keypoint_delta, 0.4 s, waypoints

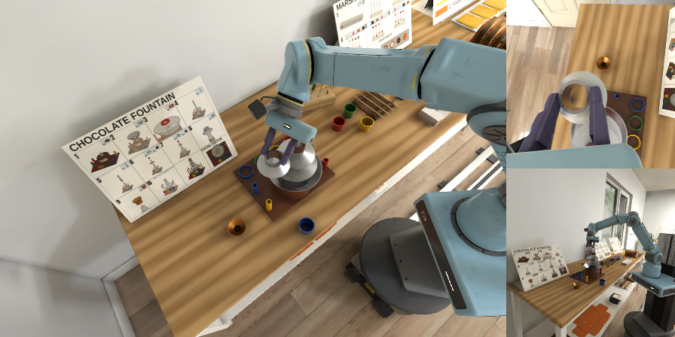R 1 470 316, -41 70 -58, -82 -1 57, 38. Camera 1555, -6 87 50, 100 7 0

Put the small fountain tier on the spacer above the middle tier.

R552471569492499505508500494
